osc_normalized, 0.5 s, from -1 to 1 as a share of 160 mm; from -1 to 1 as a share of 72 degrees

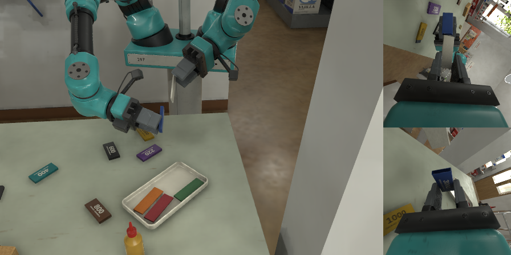R 805 68 928, 18 96 -23, 56 9 82, 28. L 693 115 1003, 69 -57 -44, 51 -6 86, 24. Camera 1473 265 1421, -80 -13 -59, -15 99 -1

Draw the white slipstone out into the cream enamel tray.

[-0.320, -0.017, -0.085, -0.393, -0.079, 0.159, 1.00, 0.154, 0.388, -0.141, 0.304, -0.163, -0.209, 1.00]
